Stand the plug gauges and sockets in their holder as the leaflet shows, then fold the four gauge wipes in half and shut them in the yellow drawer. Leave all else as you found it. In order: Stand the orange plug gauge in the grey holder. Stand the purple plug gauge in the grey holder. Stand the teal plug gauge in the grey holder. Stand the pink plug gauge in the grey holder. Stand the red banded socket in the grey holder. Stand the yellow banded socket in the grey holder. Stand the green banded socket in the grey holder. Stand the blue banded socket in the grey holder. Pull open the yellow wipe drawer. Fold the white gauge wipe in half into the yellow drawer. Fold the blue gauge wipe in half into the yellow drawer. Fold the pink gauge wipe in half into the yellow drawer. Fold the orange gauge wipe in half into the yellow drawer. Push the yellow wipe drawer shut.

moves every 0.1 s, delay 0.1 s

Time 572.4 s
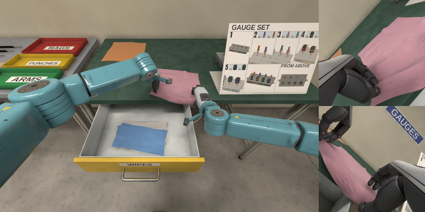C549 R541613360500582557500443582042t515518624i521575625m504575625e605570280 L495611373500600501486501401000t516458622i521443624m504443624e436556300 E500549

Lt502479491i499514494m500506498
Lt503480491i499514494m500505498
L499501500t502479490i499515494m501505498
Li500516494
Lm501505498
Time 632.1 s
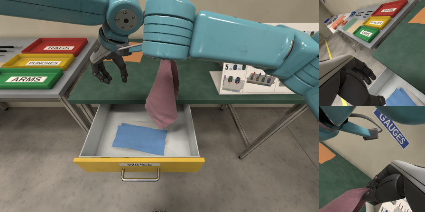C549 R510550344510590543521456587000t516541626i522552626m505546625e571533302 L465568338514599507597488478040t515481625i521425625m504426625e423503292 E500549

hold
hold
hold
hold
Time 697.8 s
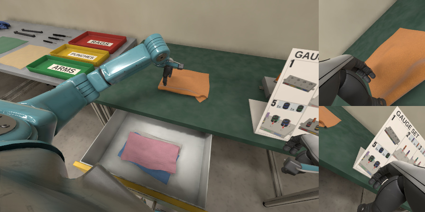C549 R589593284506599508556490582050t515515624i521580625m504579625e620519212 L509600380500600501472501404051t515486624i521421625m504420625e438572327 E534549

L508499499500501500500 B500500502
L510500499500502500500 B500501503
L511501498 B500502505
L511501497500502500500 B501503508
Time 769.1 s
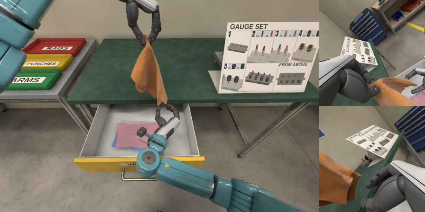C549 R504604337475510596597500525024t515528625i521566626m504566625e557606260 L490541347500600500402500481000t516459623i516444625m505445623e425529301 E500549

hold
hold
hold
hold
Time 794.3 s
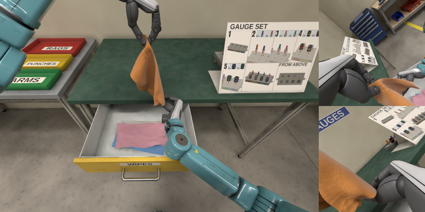C549 R502600349435510576576500565000t514542625i521550626m505545622e570608255 L490541347500600500402500481000t516459623i516444625m505445623e425529301 E500549

hold
hold
hold
hold
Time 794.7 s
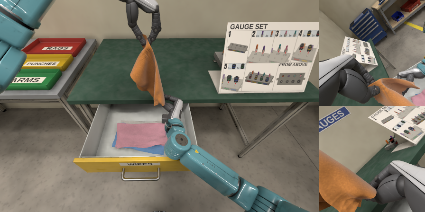C549 R502600349435510576576500565000t514542625i521550626m505545622e570608255 L490541347500600500402500481000t516459623i516444625m505445623e425529301 E500549

hold
hold
hold
hold
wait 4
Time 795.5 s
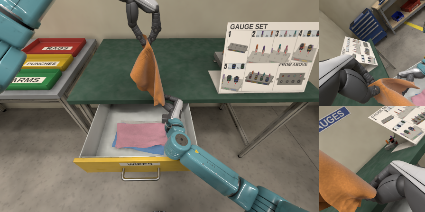C549 R502600349435510576576500565000t514542625i521550626m505545622e570608255 L490541347500600500402500481000t516459623i516444625m505445623e425529301 E500549

hold
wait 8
R505495500494500498500 L495502500500495500500
R510490498488501495500 L490505500500489500500
R512488497484501494500 L488506500500486500500
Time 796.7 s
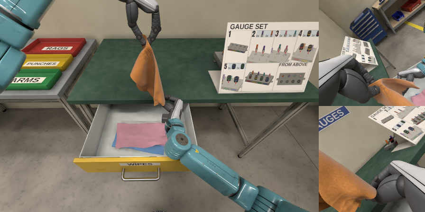C549 R503599349436516575576502565000t514542625i521550626m505545622e571607256 L489542347500600500403500477000t516459623i516444625m505445623e422531300 E500549

R511489497484500494500 L488506500500485500500
R511489497484500494500 L488506500500485500500
R511489498484501494500e499491519 L488506500500486500500
R509487498484501494500e496488524 L487506499500485500500
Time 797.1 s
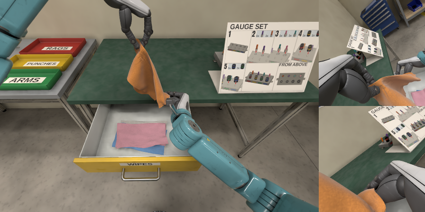C549 R508595348439538569577510563000t514543625i521550626m505545622e572604262 L484545347500600500410500456000t516459623i516444625m505445623e415533298 E500549

R507484499483501494500e496484529 L486507499500484500500
R506483499483500493500e495479533 L485507499500484500500
R506483500483500493500e492478532 L485507499500484500500
R507483500483501493500t504530486 L485508499499484500500
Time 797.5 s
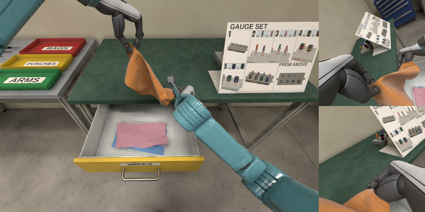C549 R512589347444559558579517559000t515543625i521551626m505545622e570597274 L478547347500600500422500437000t515459623i516444625m505445623e408535295 E500549

R507483500483501494500 L485507499500485500500
R506485500485501494500e482484519 L487506499500487500500
R499485500489498496500e503470528 L489505499500488500500
R499487500489499496500e536439542 L490506499500489500500
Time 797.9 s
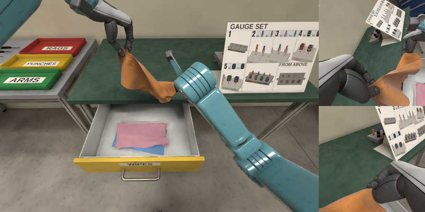C549 R514583346450575544581523554000t515544625i521551626m505545622e566588284 L472550346500600500437500422000t515459623i516444625m505445623e403536293 E500549

R506487501487501494500e546416544 L492507500500488501500
R510484501484503494500e528421532 L493508500500487501500
R506481500483502495500e509435521 L493509499500487500500
R502480501484501494500e499445515 L493510499500488500500
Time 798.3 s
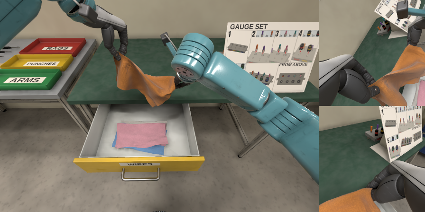C549 R515578346457585530584526548000t515544625i521552626m505545622e577557299 L469553346500600500452500412000t515459623i516444625m505445623e400537291 E500549

R501480502484500494500e494450511 L493510500500488500500
R501480501484501495500e490454507 L494509500500487500500
R502480501484501495500e488456504 L493509499500487500500
R501480501485500494500e485458502 L493509499500487500500
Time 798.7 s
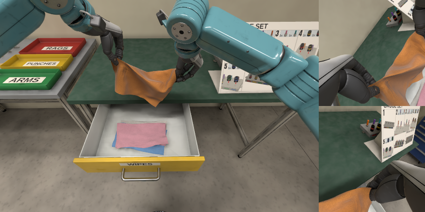C549 R516570345464593510587529541000t515544625i521552626m505545622e574537302 L466557346500600500469500405000t515459623i516444625m505445623e399538290 E500549

R501481501485500494500e482460500 L493510500500487500500
R501481501486501495500e481464498 L494509500500488500500
R501487500491501497500e486475498 L497506499500492500500
R500495500e494490499 L499502499
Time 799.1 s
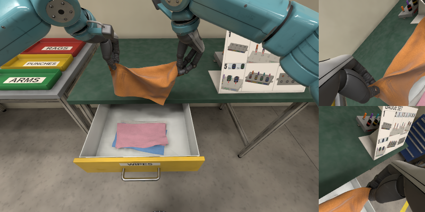C549 R517562345472595491589530534000t515545624i522552626m504545622e567523302 L463561346500600500486500401000t515459622i516444625m505445623e399539290 E500549

hold
hold
hold
L500500500
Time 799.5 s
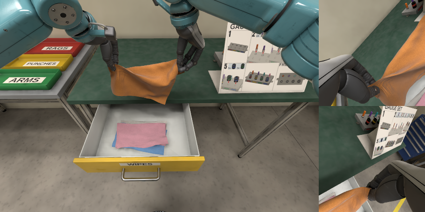C549 R517561345472595490589530533000t515545624i522552626m504545622e566522301 L463561345500600500487500401000t515459622i516444625m505445623e399539290 E500549

hold
hold
hold
hold
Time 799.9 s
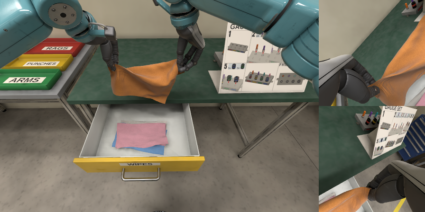C549 R517561345472595490589530533000t515545624i522552626m504545622e566522301 L463561345500600500487500401000t515459622i516444625m505445623e399539290 E500549

hold
hold
hold
R500499500 L499499500
Re500495499 L499498500t503484493i503513495m500503499
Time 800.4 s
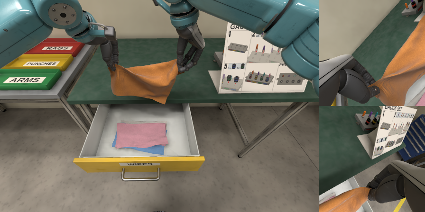C549 R517561345472596490589530533000t515545624i522552626m504545622e566522301 L463561345500600500487500401000t515459622i516444625m505445623e399539290 E500549

R500498500 L499497500t501500499i504500499m499494501
R500497501e500493498 L499498500t500514502i502490501m499491501
R500498501e500492498 L499498500t499517502i502486501m499486501
R500497501e499491498 L498498500t499509502i502495501m500497501
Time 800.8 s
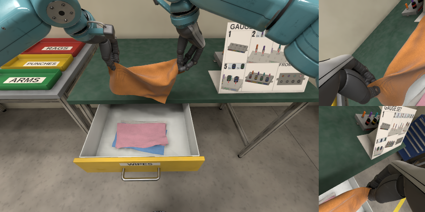C549 R517560345472596490589530534000t515545624i522552626m504545622e566520301 L463560346500600500487500401012t516465623i520439625m504438625e398539290 E500549

R499493500500503500500e496490498 L494501498503496496500t500506500i501496500m500496500
R497489500500506499500e492490497 L491504495506491491500t500507500i500493500m500493500
R496486501500507499500e489488497 L488507494507488489500t500509500i500491500m500491500
R496486502500507499500e488487496 L488506495508488489500
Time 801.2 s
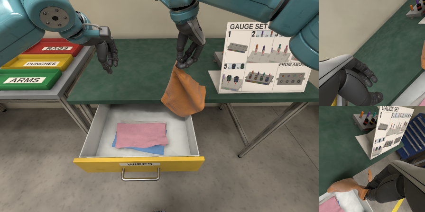C549 R516557346472596491591529529000t514545624i522552626m504545622e563515300 L460561344508600506496506400032t515476624i521430626m504430625e393542286 E500549

R498486502500507499500e488487496 L489507495508489489500t500503500
R497487501500507499500e487488496 L491508494508489489500
R496490500500506500500e490492497 L495511493507489489500
R496495501500505500500e490494498 L501514492507489490500
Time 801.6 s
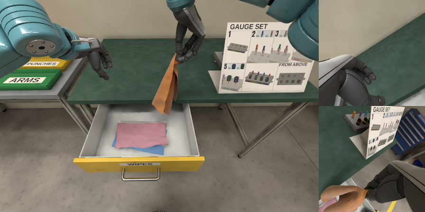C549 R515552346473596494594528519000t514545624i522552626m504545622e559511298 L457564343521596520514517402040t515480624i521426626m504426625e386548279 E500549

R497498501500504500500e492494498 L505516492507489490500
R496498501500504499500e491495497 L506516491507490490500
R496498500500504499500e490496498 L505517491507490490500
R496498500500504499500e491497498 L505517491507490490500
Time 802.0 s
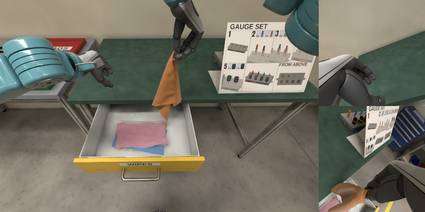C549 R514551347473596495595528514000t514545624i522552626m504545622e555509297 L459570340531589533532523408040t515480624i521426626m504426625e385555276 E500549

R496498501500504500500e492496497 L505517491507489490500
R496498501500504500500e492495496 L506516491507489490500
R496498500501504500500e492497499 L506516491507490491500
R496498500500504499500 L506517491507490491500
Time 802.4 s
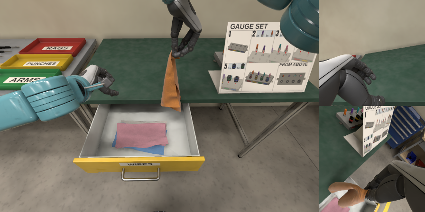C549 R512550347473596497596527508000t514545624i522552626m504545622e551507296 L461577336537580548549527417040t515480624i521426626m504426625e387563274 E500549

R496498500500504499500 L506517492507489490500e509521498
R496498500500504500500 L506517492507489490500
R496498501500504500500 L506517491507490490500
R496498501500504500500 L507517491507490490500
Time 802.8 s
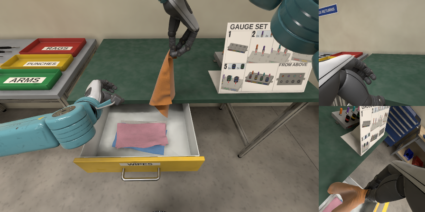C549 R510549347473596499596527503000t514545624i522552626m504545622e548508296 L464583334539569561565527429040t515480624i521426626m504426625e391573273 E500549

R495498500500504499500 L506517491507489490500
R496498500500504499500 L506517492507489490500
R496499501500504500500 L506517492507490490500
R496499501500504500500e489498496 L509517491507490490500t500498500i500502500m500502500
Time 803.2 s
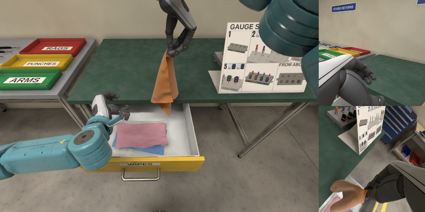C549 R509548347474597500597526497000t514545624i522552626m504545622e543508295 L466590330538556573578523442040t515480624i521426626m504426625e398583270 E500549

R495499500500504499500e487497495 L519516491507489490500t500495500i500503500m500501500e534536488
R494498500501504499500e486499495 L530515490507489490500t500499500i500502500m500502500e548544483
R493500500500504500500e485501496 L536515490508489490500e555543478
R493500501500504500500e483502495 L537515490508489490500e556536475
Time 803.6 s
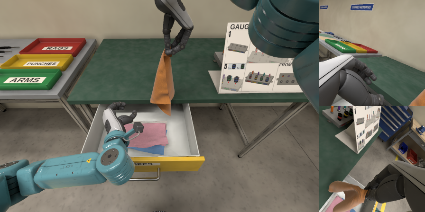C549 R506547347475597502596525491000t514545624i522552626m504545622e538508293 L475596327533543584589515457035t515478624i521428625m504427625e416599264 E500549

R493500501500503500500e481503494 L537515490507489490500e556529471
R494500500500503499500e480505494 L537515490507490490500e556523469
R495502500500504499500e478508493 L537515490508490490500e556517468
R494501500500504500500e478510493 L535514491507490490500e553510471
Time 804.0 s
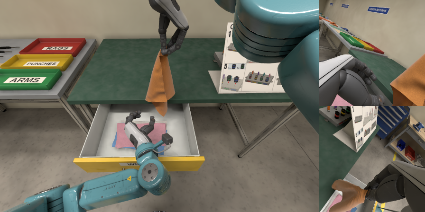C549 R504548348476597503596525487000t514545624i522552626m504545622e529510291 L490601323525529593596506473036t515479624i521428625m504428625e440609252 E500549

R495498500501502500500e486507495 L522509494504494494500e534504482
L508503497502498498500
hold
hold
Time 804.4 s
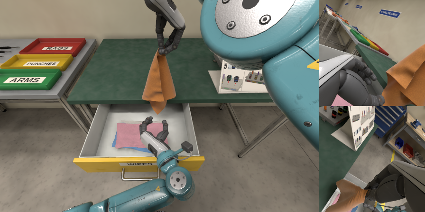C549 R502547348476597504596525484000t514545624i522552626m504545622e525512289 L498604321519522596598500481036t515479624i521428625m504428625e449610247 E500549

hold
R500500500
hold
hold
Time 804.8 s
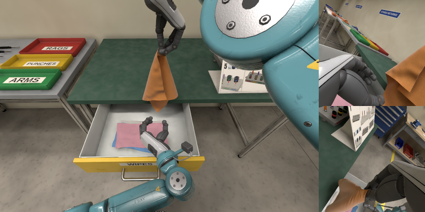C549 R502547348476597504596525484000t514545624i522552626m504545622e525512289 L498604321519522596598500480036t515479624i521428625m504428625e449610247 E500549

hold
hold
hold
hold
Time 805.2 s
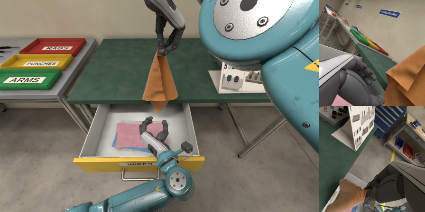C549 R502547348476597504596525484000t514545624i522552626m504545622e525512289 L498604321519522596598500480036t515479624i521428625m504428625e449610247 E500549

hold
hold
hold
hold
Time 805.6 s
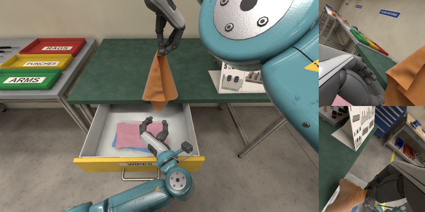C549 R502547348476597504596525484000t514545624i522552626m504545622e525512289 L498604321519522596598500480036t515479624i521428625m504428625e448610247 E500549

hold
hold
hold
hold
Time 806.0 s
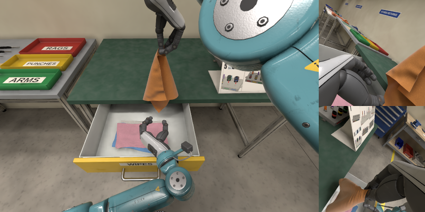C549 R502547348476597504596525484000t514545624i522552626m504545622e525512289 L498604321519522596598500480036t515479624i521428625m504428625e448610247 E500549

hold
R499502495500506502500 L503497500498500500500t500502500i500498500m500498500
R499503489501512503500 L505495499497499500500e507497507
R500503485501514503500e528477502 L507493499496499501500i500498500e508495511
R500503486501514503500e524486503 L506493499496499501500e508495511
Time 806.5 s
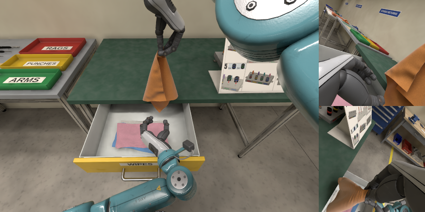C549 R502548345474596508593527474000t514545624i522552626m504545622e533505290 L499603321518525595598500481039t515481624i521426626m504426625e450609249 E500549

R499502491500514502500e514497504 L505495500497499501500e506496510
R500500495500513501500e504504504 L504496500498499500500e505496509
R500500498499513500500e500508504 L503497500498499500500e504496509
R500501499499513500500 L503497499498499500500e503496509
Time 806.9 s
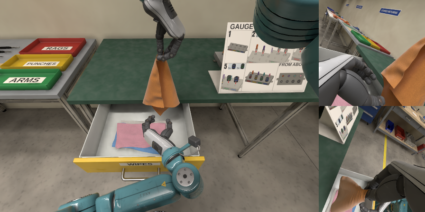C549 R502549342474596514585530457000t514545624i522552626m504545622e536505291 L501601321517529594598500482040t515481624i521426626m504426625e453608253 E500549

R499501498500513500500 L503497500e503496509
R499501498500512500500 L503496500498500501500e503496508
R500501498500512500500 L503496500498500501500e503496508
R500502498499512500500e493496495 L503497499498499500500e503496508
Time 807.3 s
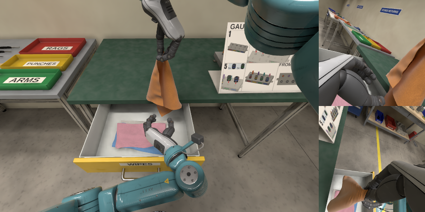C549 R502549341477596518576529442000t514545624i522552626m504545622e535507292 L502600321516531594599500483040t515481624i521426626m504426625e454606257 E500549

R500500499500508500500
hold
L500500500
hold
